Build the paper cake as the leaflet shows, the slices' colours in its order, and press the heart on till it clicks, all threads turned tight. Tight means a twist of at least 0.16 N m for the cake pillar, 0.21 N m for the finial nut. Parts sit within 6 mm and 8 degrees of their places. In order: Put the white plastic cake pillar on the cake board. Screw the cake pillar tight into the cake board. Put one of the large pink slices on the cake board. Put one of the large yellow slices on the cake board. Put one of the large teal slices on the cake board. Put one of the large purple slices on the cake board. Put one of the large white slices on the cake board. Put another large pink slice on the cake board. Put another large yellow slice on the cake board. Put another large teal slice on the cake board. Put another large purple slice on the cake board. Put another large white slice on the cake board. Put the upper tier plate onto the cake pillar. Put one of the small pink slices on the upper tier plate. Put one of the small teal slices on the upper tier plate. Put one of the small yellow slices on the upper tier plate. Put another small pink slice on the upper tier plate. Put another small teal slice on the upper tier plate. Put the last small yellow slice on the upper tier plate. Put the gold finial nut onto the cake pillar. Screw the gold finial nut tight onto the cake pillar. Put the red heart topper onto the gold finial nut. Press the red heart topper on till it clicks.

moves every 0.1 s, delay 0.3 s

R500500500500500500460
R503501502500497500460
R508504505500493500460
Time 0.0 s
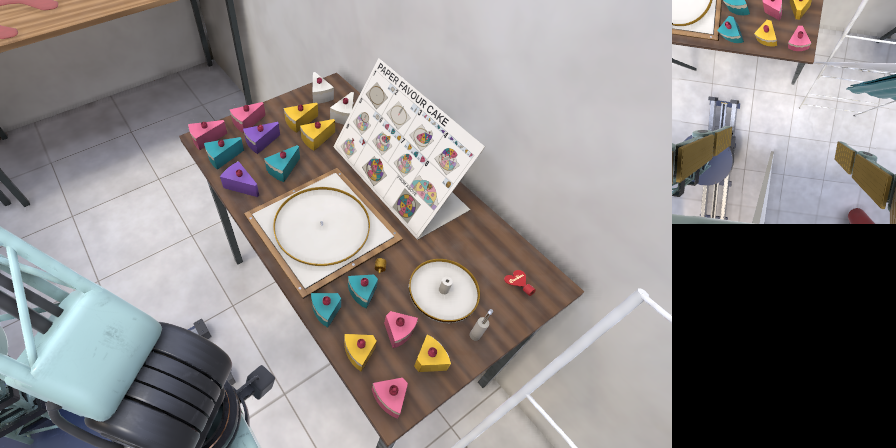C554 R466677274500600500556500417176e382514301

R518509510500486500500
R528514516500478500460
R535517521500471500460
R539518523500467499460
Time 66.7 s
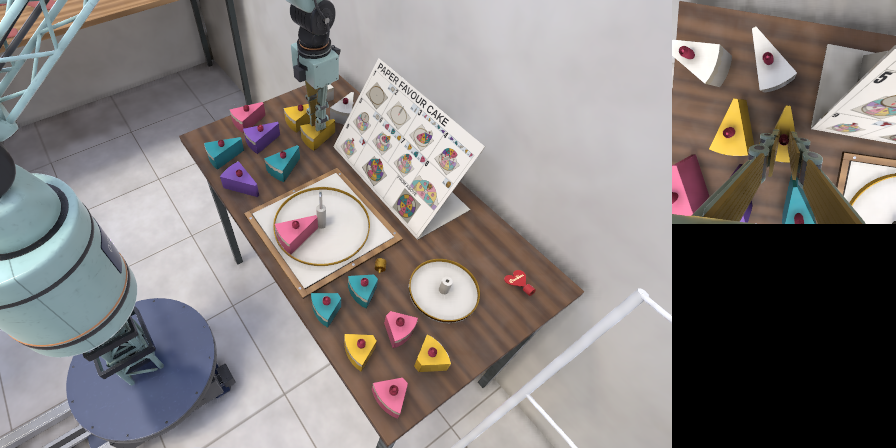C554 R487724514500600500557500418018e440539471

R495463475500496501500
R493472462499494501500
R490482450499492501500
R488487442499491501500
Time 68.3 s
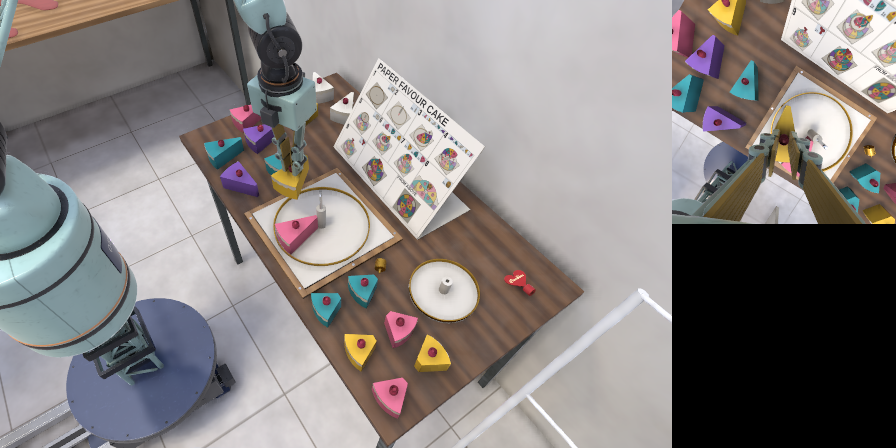C554 R474696434501600502587500450018e432502416

R519504454498493500500
R518513463497494500500
R514519475497496499500
R508520484
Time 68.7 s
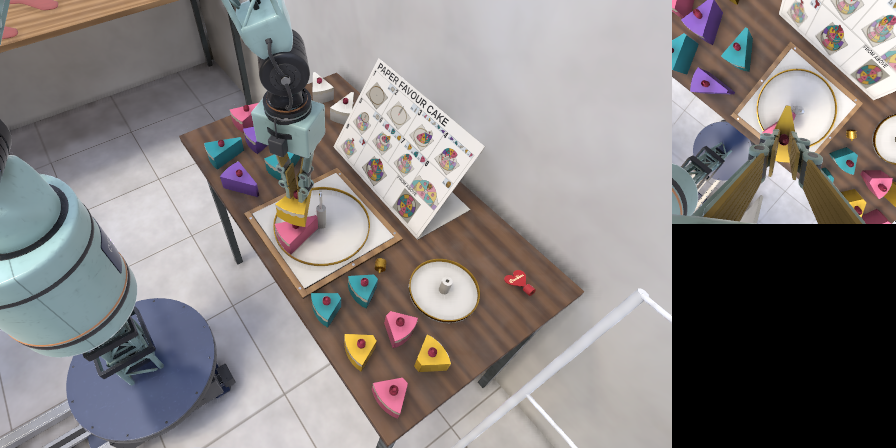C554 R480694412500600503592501461018e436501400

R505517492498499499500
R502514497
R501507500
hold
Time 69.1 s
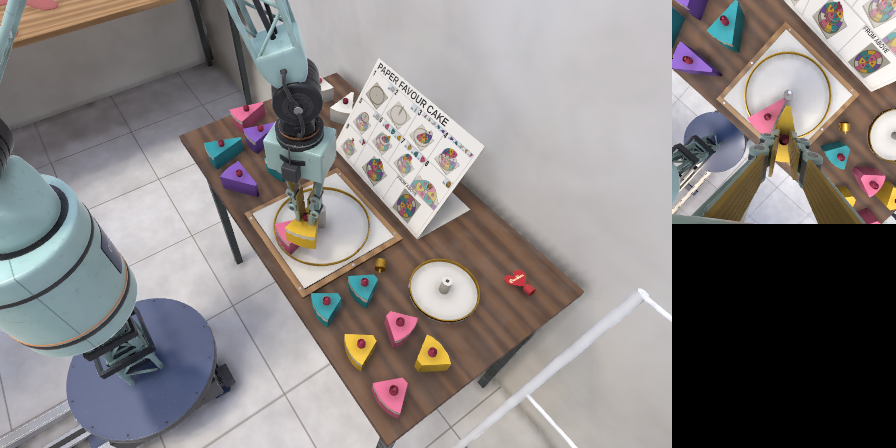C554 R484702404500600501594501465018e444507397

R500500500500500499500
hold
hold
R499504501
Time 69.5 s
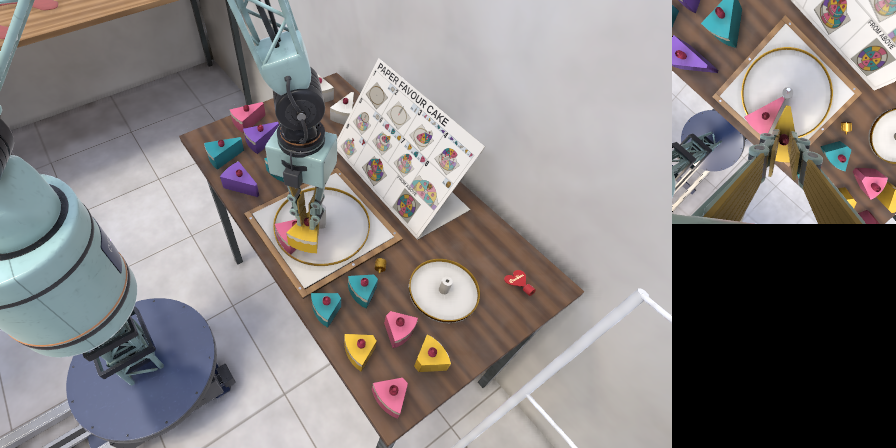C554 R485704404500600500594500465018e445508397

R499509502
R500516503
R501521505
R502523506
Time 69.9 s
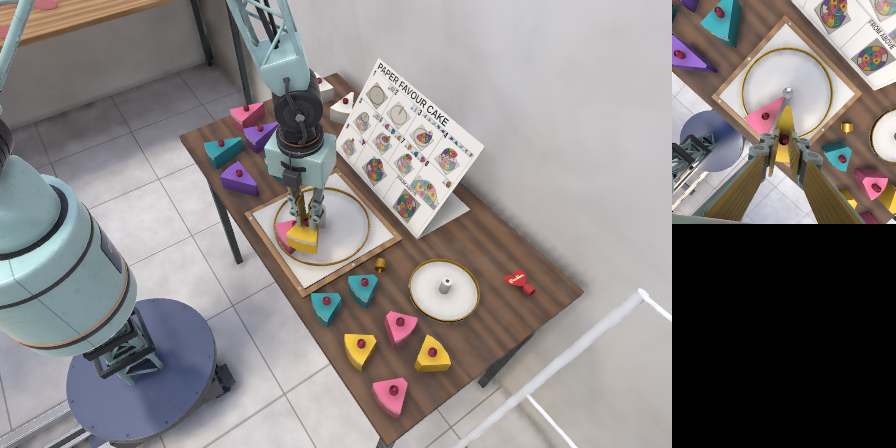C554 R484706404500600500594500465018e447509398

R501522507
R501518506
R501515504
R500512502
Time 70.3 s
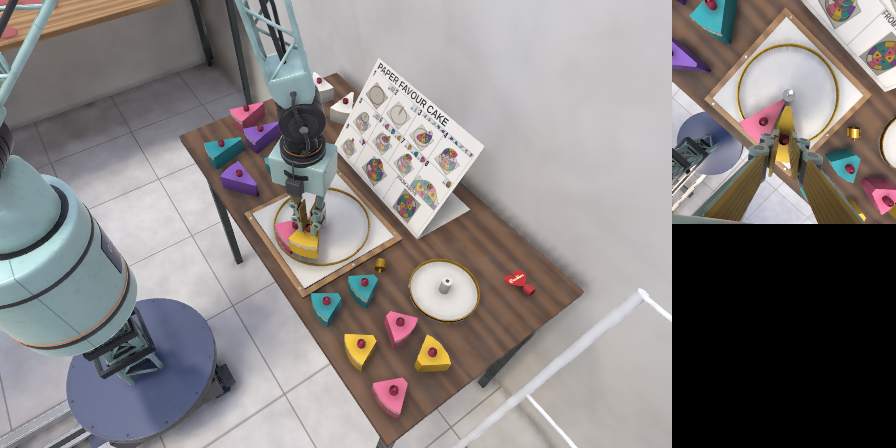C554 R485715406500600500594500465018e454517401

R499510500
R500507499
R500504499501500500511
hold
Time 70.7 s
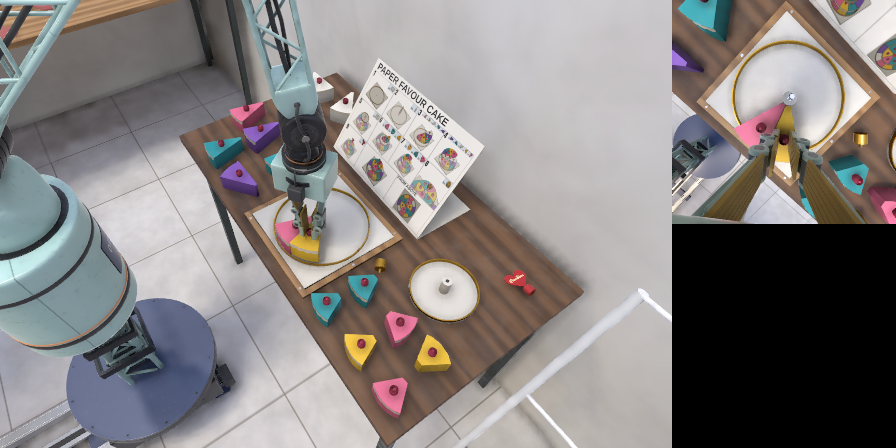C554 R485721407500600500594500465018e458521403

R500500500500500500500
hold
hold
hold
